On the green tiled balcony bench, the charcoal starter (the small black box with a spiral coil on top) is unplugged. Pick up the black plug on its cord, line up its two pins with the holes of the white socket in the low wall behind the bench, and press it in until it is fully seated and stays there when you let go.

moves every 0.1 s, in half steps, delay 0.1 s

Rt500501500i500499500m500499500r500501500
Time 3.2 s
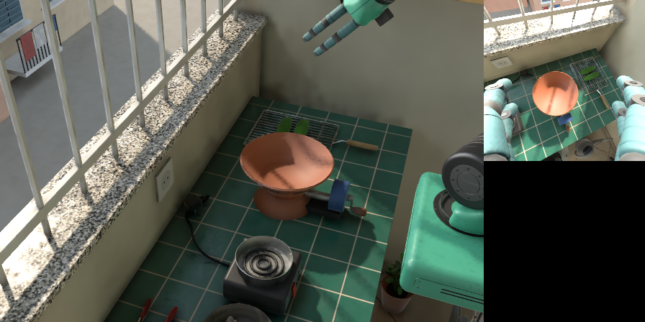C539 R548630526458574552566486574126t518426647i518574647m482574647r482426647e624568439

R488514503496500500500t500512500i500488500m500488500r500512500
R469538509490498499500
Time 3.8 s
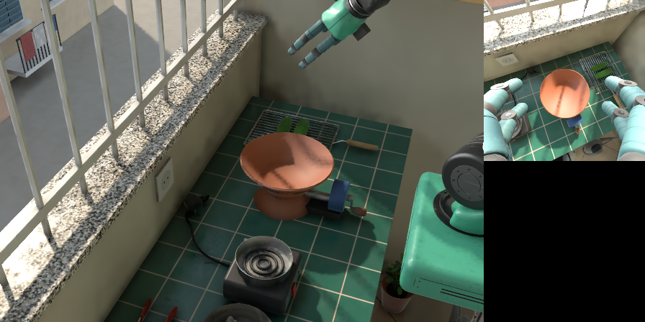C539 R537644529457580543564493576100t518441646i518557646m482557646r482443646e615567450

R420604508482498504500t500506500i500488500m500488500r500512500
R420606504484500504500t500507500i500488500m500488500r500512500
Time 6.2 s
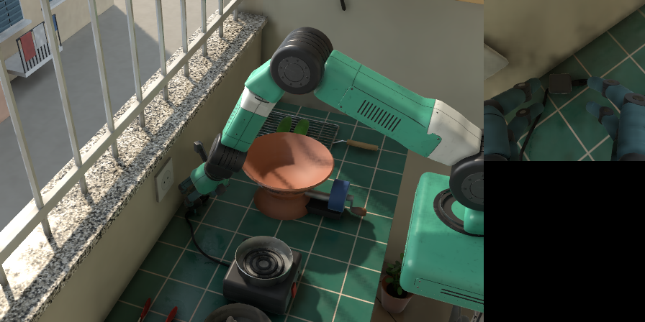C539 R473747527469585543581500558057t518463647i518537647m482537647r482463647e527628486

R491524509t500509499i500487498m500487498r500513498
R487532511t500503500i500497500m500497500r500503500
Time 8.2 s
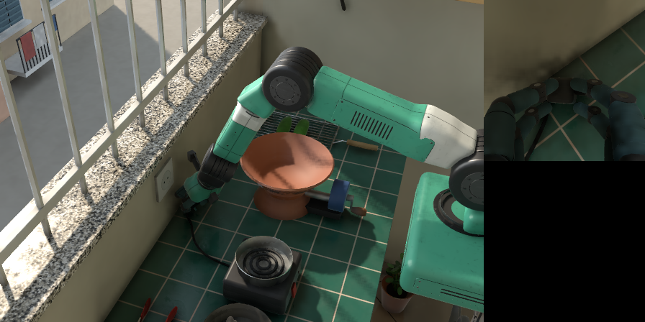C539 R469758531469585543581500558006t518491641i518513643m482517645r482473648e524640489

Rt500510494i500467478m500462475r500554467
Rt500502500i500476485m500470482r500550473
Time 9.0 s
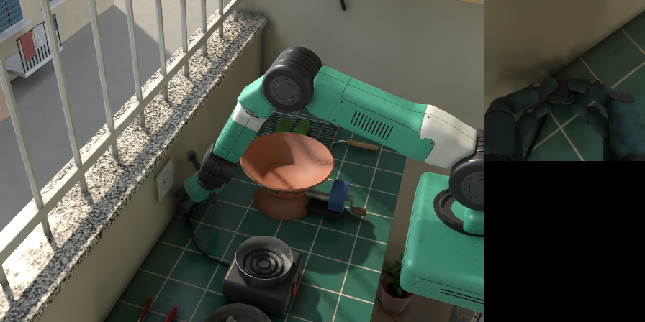C539 R469757531469585543581500558017t518482644i518515644m482519646r482474647e524640489

Rt500526487i500466479m500461477r500545475
Rt500527484i500459471m500454468r500552466
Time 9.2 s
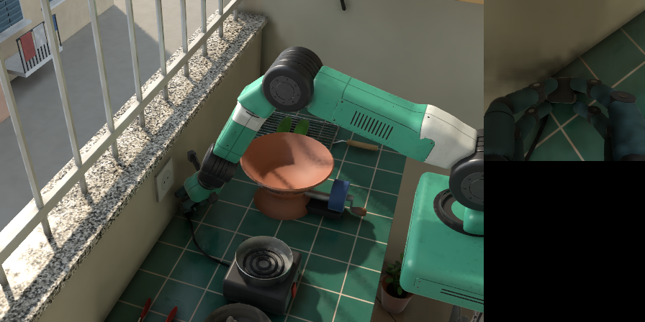C539 R469757531469585543581500558009t518489642i518514644m482518645r482474647e524640489

Rt500516490i500464474m500458471r500553466
Rt500503499i500474483m500467480r500551471
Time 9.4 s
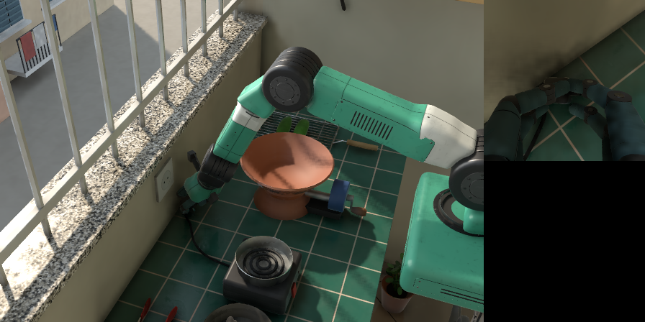C539 R469758531469585543581500558000t518500636i518509642m482513644r482470649e524640489

Rt500497503i500482490m500475487r500544479
R502500502t500491504i500491495m500484492r500535485
R506500503t500486506i500500499m500493497r500525491
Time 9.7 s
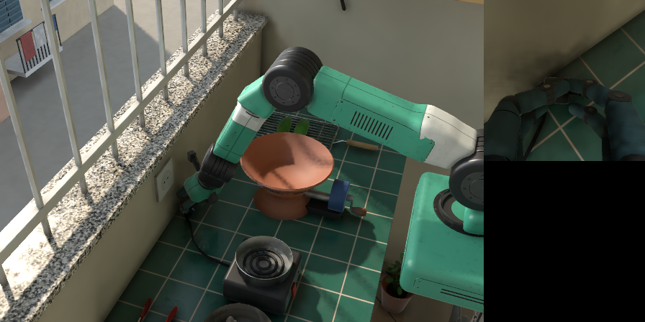C539 R469758531469585543581500558000t518499637i518509642m482513644r482470649e524640489

R513500505t500482507i500510504m500502501r500514496
R517498504t500488504i500507502m500500501r500515495
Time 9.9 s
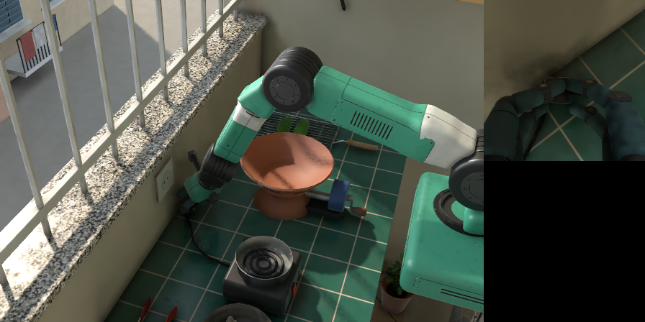C539 R469758531469585543581500558001t518492640i518510642m482514644r482470649e524640489

R519500506t500505498i500489495m500483493r500528489
R521502508t500523489i500469481m500464479r500542477
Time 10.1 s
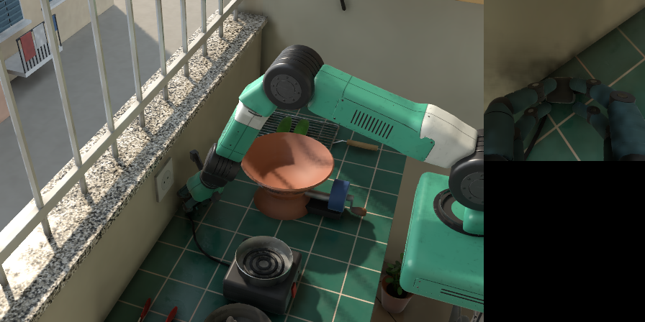C539 R471757531469585543581500558018t518481644i518515644m482519646r482475647e525639490

R521502508t500533480i500456466m500451462r500554461
R521500508t500523486i500459469m500453465r500556461
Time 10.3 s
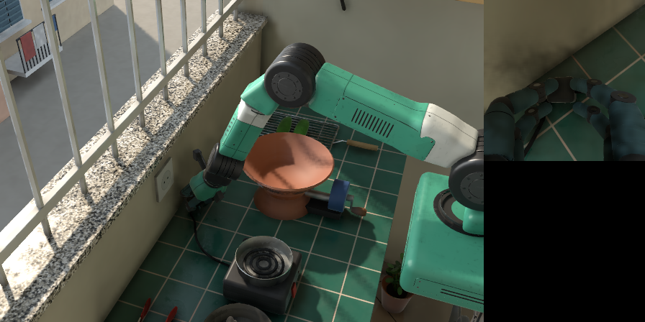C539 R472758532469585543581500558007t518490641i518513643m482517645r482474647e525638490

R517498506t500508495i500469478m500462473r500556464
R515498507t500501500i500476485m500469481r500550472
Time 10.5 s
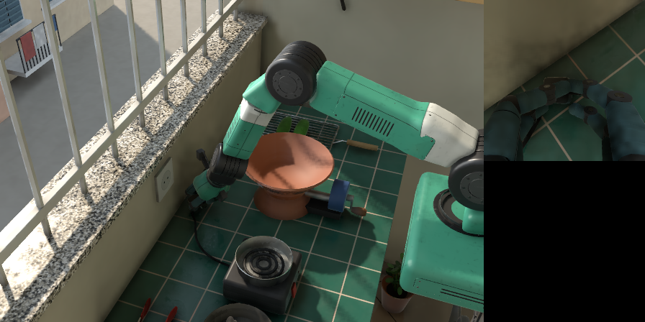C539 R474758533469585543581500558000t518501635i518509641m482513643r482470649e526638491

Rt500495503i500484492m500477488r500542480
R504500502t500490505i500493497m500485494r500533487
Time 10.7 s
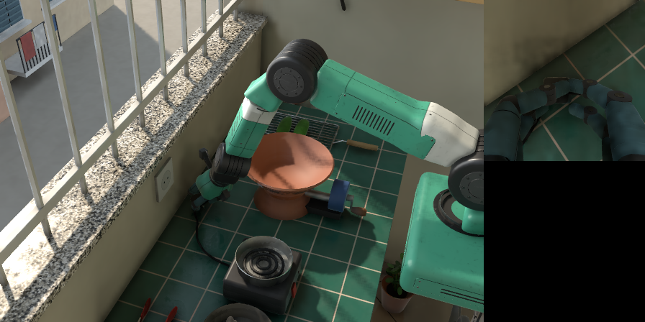C539 R476758533469585543581500558000t518500636i518509641m482513643r482470649e526637492

Rt500485506i500503501m500495498r500523492
Rt500481506i500512504m500504501r500512496
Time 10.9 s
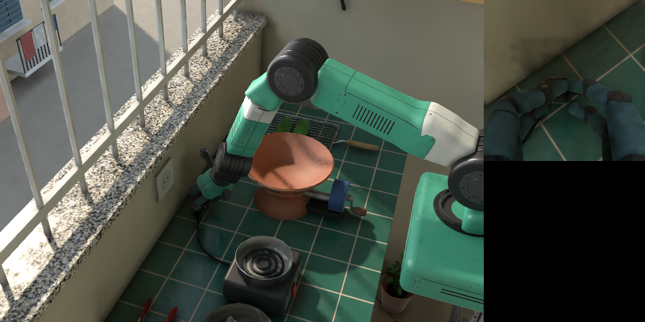C539 R476758534469585543581500558000t518496638i518509642m482513644r482470649e527637492

Rt500495502i500499500m500492497r500523492
Rt500513494i500479489m500473486r500537483
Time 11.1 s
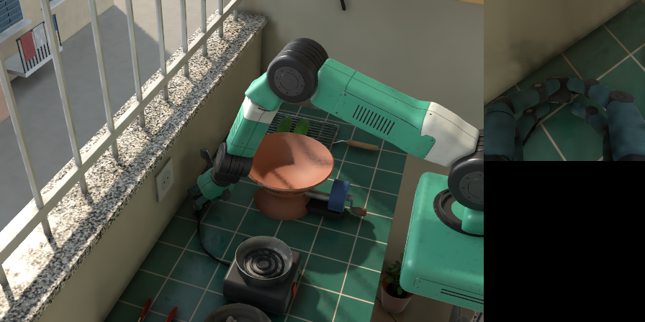C539 R477758534469585543581500558012t518484642i518513643m482517645r482473647e527637492

Rt500530484i500461473m500455470r500550468
Rt500528483i500458468m500452465r500554463
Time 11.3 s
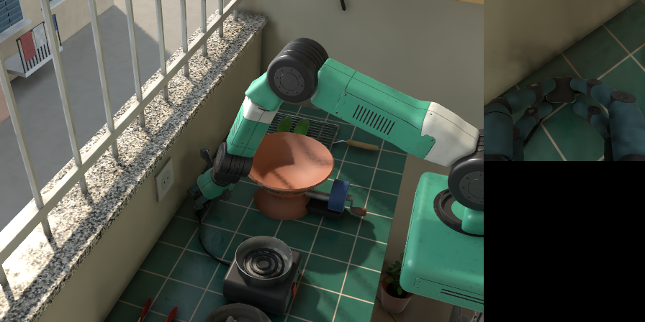C539 R477757534469585543581500558013t518486642i518514644m482519645r482475647e527637492

Rt500515492i500463472m500457468r500558461
Rt500504498i500471480m500465476r500555467
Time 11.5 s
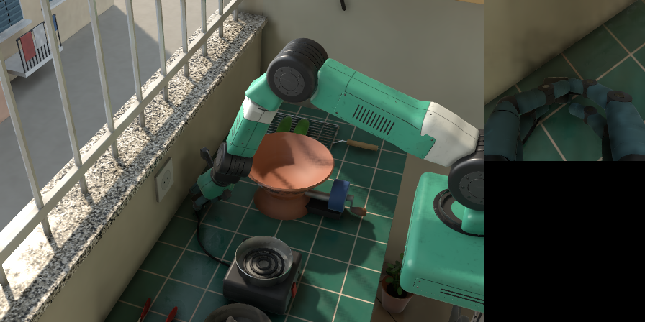C539 R477758534469585543581500558000t518500635i518508641m482513643r482469649e527637492

R500500500498500502500t500498501i500479487m500472483r500548475
R500500498497498506500t500493503i500487493m500479489r500540482
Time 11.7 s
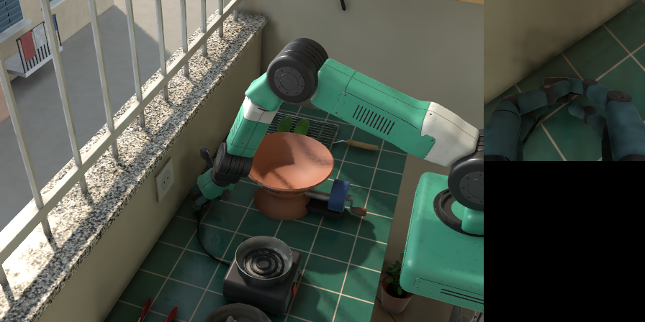C539 R477758534469585543581500558000t518500635i518508641m482513643r482469649e527637492

R500498496493498509500t500488506i500496499m500488495r500530489
R497498494491498513500t500484507i500506502m500498499r500520493
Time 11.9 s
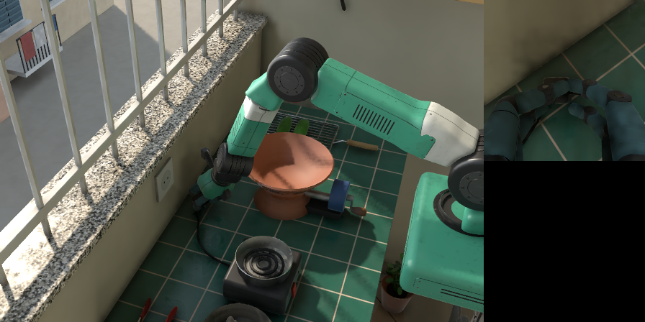C539 R476758534468585542581502558000t518497636i518508641m482513643r482469649e527637493

R497500492489498515500t500486506i500507503m500499500r500517495
R499502490488498517500t500503499i500489495m500482492r500533487
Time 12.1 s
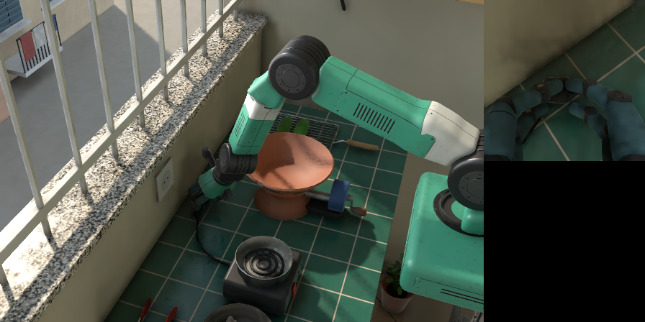C539 R476757533464584540581507559006t518489641i518510643m482515644r482471648e528636494

R499502488486498518500t500522489i500469480m500462477r500546474
R499504488484496520500t500531481i500458467m500452463r500555461
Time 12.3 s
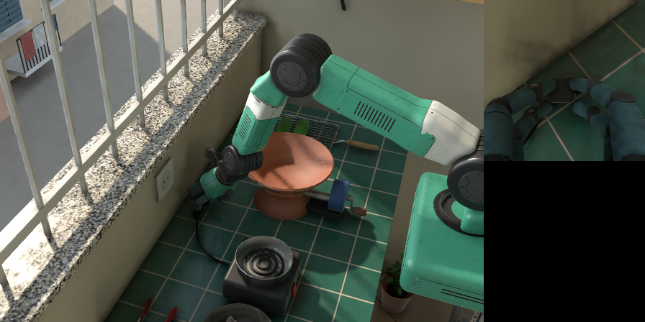C539 R476757532459584536580513559015t518483643i518514644m482518646r482475647e528636495

R497504488484496520500t500522486i500460469m500454465
R497502488486496519500t500507496i500469478m500462473r500557464
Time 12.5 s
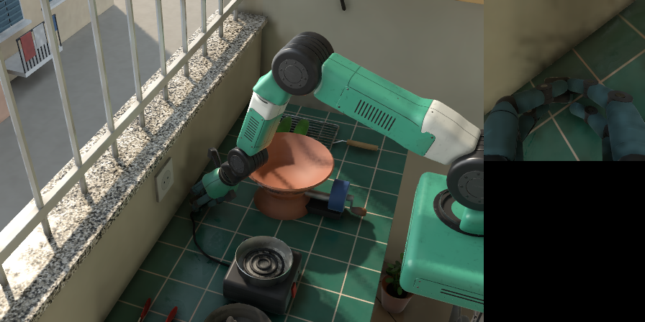C539 R475758531453583531578521559000t518500635i518509641m482513644r482470649e530636497

R497502488488498517500t500500501i500477486m500469481r500550472
R499502490489498513500t500495504i500485492m500477488r500543480
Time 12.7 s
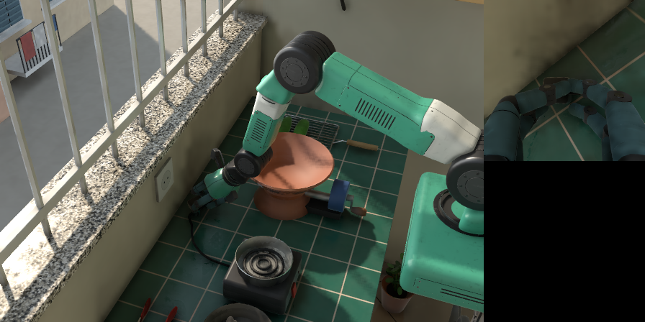C539 R475758529448581527576529559000t518500635i518508641m482513643r482470649e530636499

R499502494491498509500t500492504i500488494m500480490r500539483
Rt500483506i500503501m500494497r500524491
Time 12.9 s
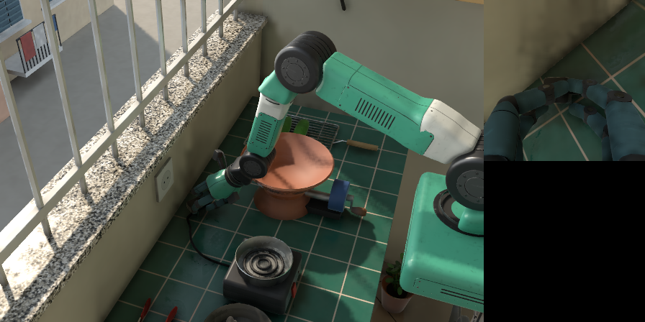C539 R475758528444579523574535558000t518498636i518508641m482513644r482470649e531637501

Rt500471508i500522506m500514502r500504497
Rt500470506i500529506m500522503r500495498
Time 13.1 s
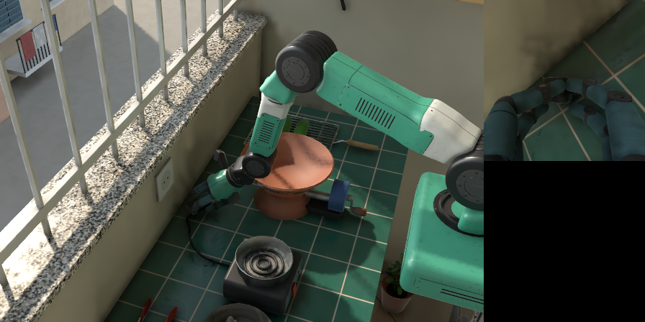C539 R475758528442579521573538557001t518491639i518509642m482513644r482470649e532637502

R500500500t500480503i500529504m500522502r500490499
Rt500491501i500517501m500515501
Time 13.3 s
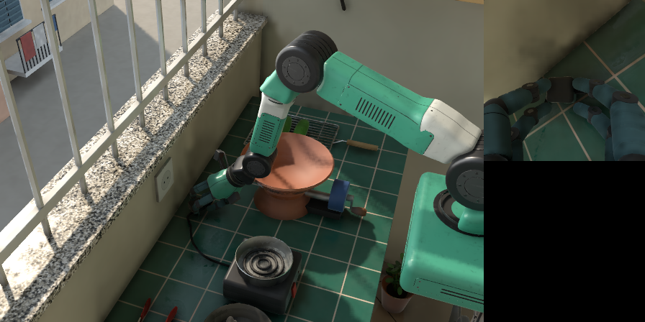C539 R475758528442579521573538557036t518471645i518524646m482523645r482474646e532637502

Rt500498501i500505500m500505500r500495500
Rt500500501i500499500r500499500
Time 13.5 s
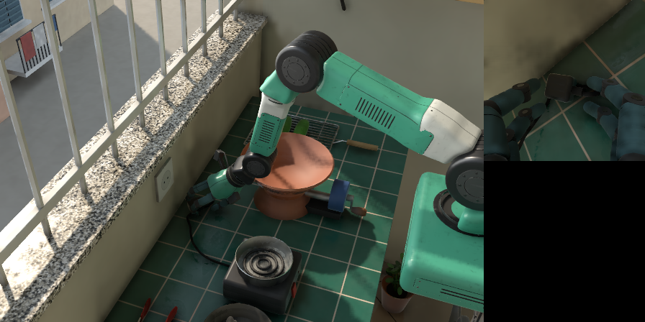C539 R475758528442579521573538557059t518463645i518538647m482535646r482465646e532637502

Ri500497499
Rt500501500
Rt500501500
Rt500502500i500499500
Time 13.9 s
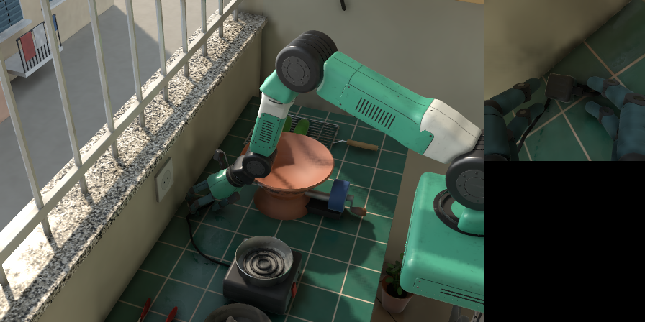C539 R475758528442579521573538557056t518464646i518536646m482536646r482464646e532637502

hold
Rt500501500
R496500498504504496500
R494500499507508489500
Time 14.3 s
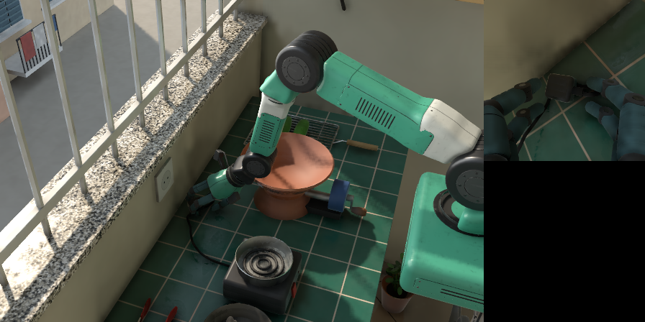C539 R475758528442579522573538557055t518465646i518536647m482536646r482464646e532637502

R490498499508510483500
R492498499508510481500
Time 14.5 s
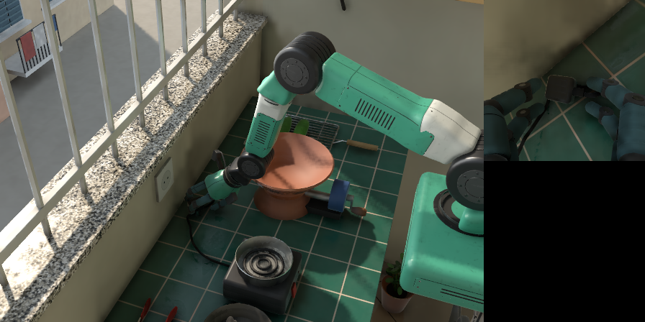C539 R474758528446580526576533556055t518465646i518536647m482536646r482464646e530637500

R492498501506510483500
R494500499507510485500
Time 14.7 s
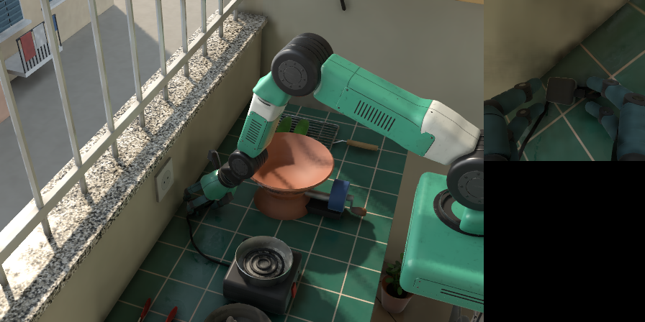C539 R473758528453583529580526554055t518465646i518536647m482536646r482464646e529636497

R494500501505510487500
R496502498505508487500
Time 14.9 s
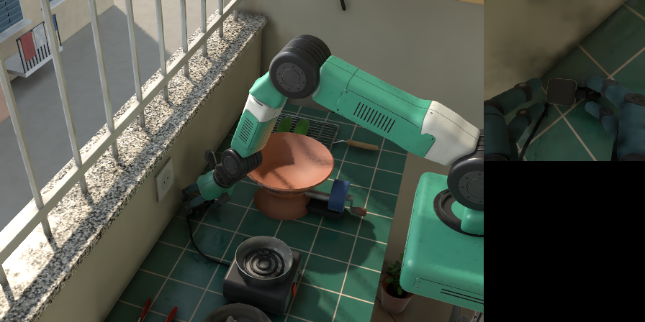C539 R473758528458584533583522552055t518465646i518536647m482536646r482464646e528636495

R494500501505506489500
R496500500505506489500
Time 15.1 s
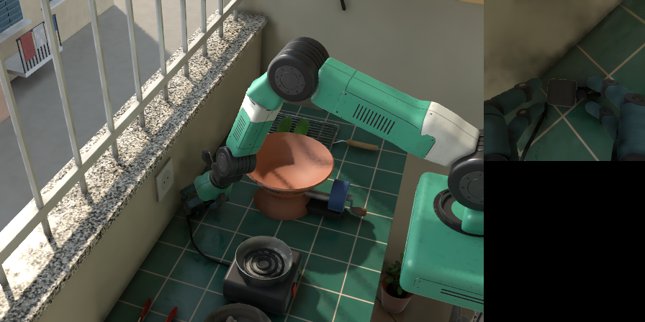C539 R472758528462586535585518550055t518465646i518536647m482536646r482464646e527637493

R494500503505508489500
R496500502505508487500
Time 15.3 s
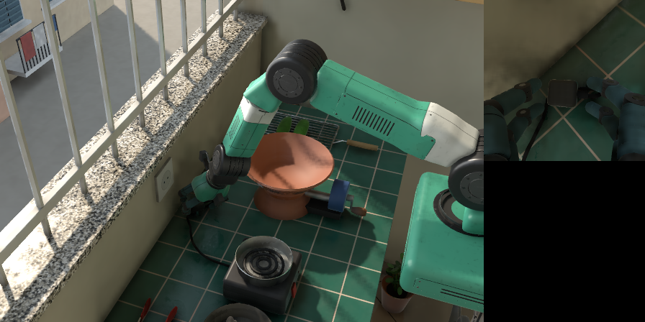C539 R472758528465586537586514548055t518465646i518536647m482536646r482464646e526637491

R494500503507508487500
R494500501507508487500
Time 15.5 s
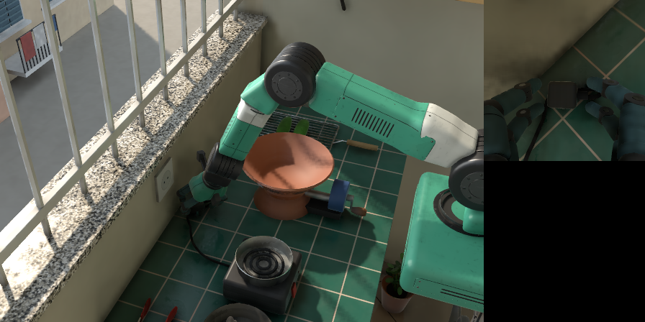C539 R472758529469587539588511547055t518465646i518536647m482536646r482464646e525638490

R496502500505508487500
R496502500503506488500
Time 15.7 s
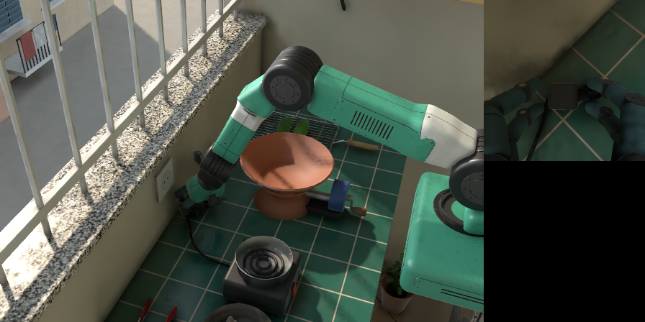C539 R471758529475587542590505544055t518465646i518536647m482536646r482464646e524639488

R498500500503504492500
hold
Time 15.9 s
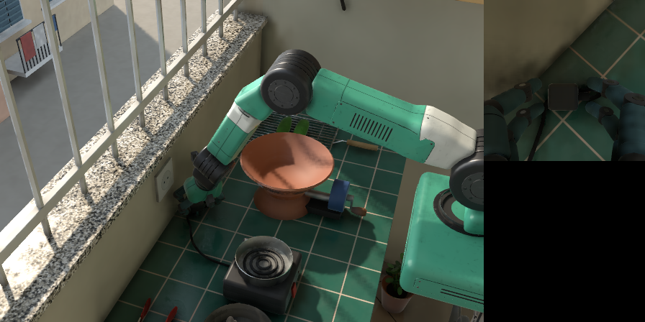C539 R471758529479588543591501542055t518465646i518536647m482536646r482464646e523640487

hold
Rt500504500i500495500m500495500r500505500
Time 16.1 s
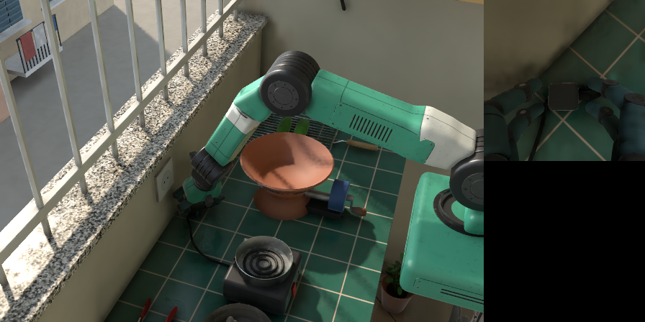C539 R471758529480587544591500542055t518465646i518536647m482536646r482464646e523641486

Rt500512500i500488500m500488500r500512500
Ri500488500m500488500
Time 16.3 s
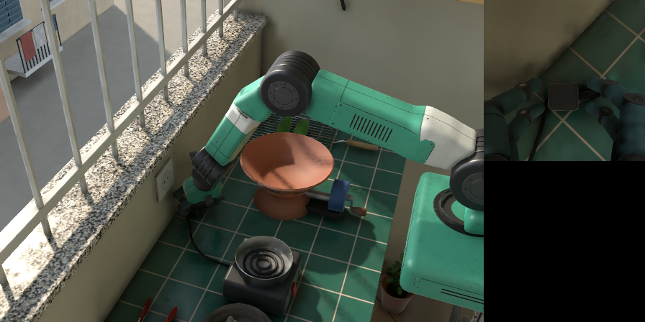C539 R471758529480587544591500542051t518466646i518534647m482534646r482466646e523641486

Rt500512500i500488500m500488500r500512500
Rt500505499i500492498m500492498r500508498
